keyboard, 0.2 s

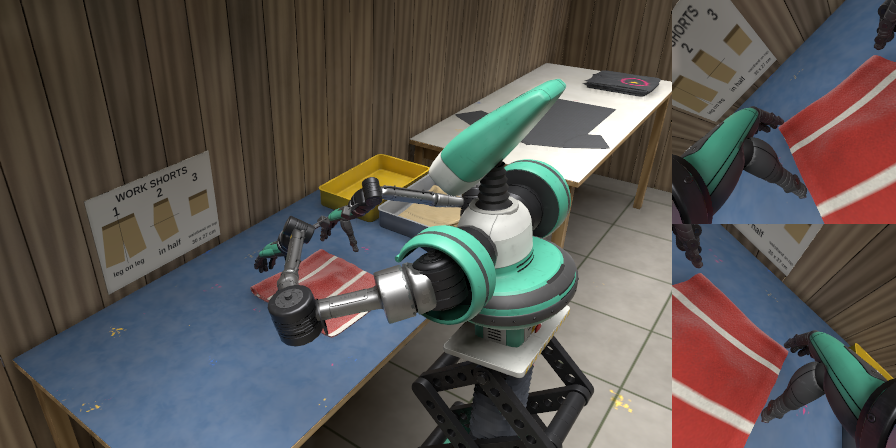R -14 942 1535, -1 100 0, -81 -1 58, 96, tips 15 -12 123, 21 105 124, 4 106 125, -13 106 122, -28 104 102. L -174 939 1367, -1 100 1, 69 1 -73, 96, tips 15 12 123, 21 -104 125, 4 -106 126, -12 -106 122, -28 -104 102. Base. Camera 1035, -1 50 87, 100 3 0

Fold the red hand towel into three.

R> d8 f6 s6 L> d7 f6 s6
